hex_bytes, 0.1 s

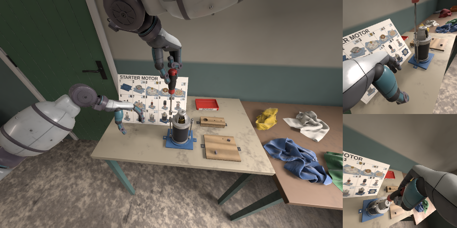R 1 225 445, 16 98 -8, 65 -4 76, 11, tips 25 37 153, 24 82 154, 9 55 79. L -197 484 432, 23 95 -20, -66 0 -75, 84, tips 22 -6 153, 34 -110 155, 9 -110 154. Base. Camera 610, 0 69 73, 100 0 0

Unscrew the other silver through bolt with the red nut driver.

8017F58078827E4AC6FF48008008008008008008008008008008008008008008004A2800800800800800800800800800800800800
